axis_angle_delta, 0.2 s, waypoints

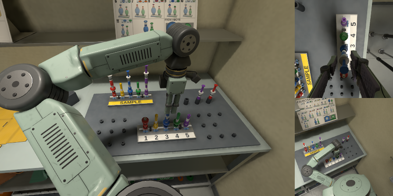R 577 -72 188, 0 0 -100, -99 -11 0, 32. Base. Camera 240 3 534, 74 3 -67, 4 -100 0

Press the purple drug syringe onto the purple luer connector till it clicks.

position: 0.0 0.0 2.4
base: 0.0 0.0 0.0
